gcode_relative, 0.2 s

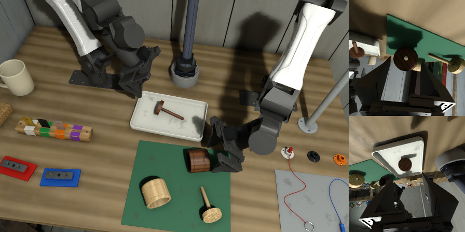R 156 -123 106, 9 58 -81, -99 12 -3, 72. L 338 109 49, 16 -75 -64, 98 21 0, 75. Camera 704 7 741, -58 -3 -81, -11 99 5

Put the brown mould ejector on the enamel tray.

T1 G91 G1 X0.0 Y0.0 Z0.0 A0.0 B0.0 C0.0 S71.2
T2 G91 G1 X7.2 Y12.8 Z34.8 A-1.4 B-2.8 C0.4 S74.8
